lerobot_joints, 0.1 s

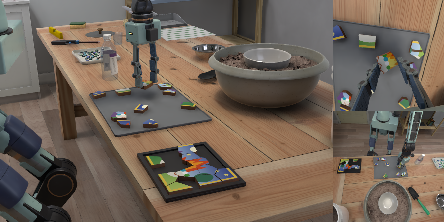R joints -44 50 -16 105 25 28 65, 442 252 63, 1 0 -100, 81 59 1, 48. Torso joints 270. Base. Camera 359 -1178 510, 9 93 -37, 99 -11 -3
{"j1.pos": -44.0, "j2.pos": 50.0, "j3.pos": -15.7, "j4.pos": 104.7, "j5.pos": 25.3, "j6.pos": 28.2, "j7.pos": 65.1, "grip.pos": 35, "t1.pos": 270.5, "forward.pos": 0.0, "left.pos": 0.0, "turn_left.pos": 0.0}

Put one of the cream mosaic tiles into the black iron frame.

{"j1.pos": -38.0, "j2.pos": 47.3, "j3.pos": -15.6, "j4.pos": 109.3, "j5.pos": 25.4, "j6.pos": 26.9, "j7.pos": 61.1, "grip.pos": 30, "t1.pos": 270.4, "forward.pos": 0.0, "left.pos": 0.0, "turn_left.pos": 0.0}
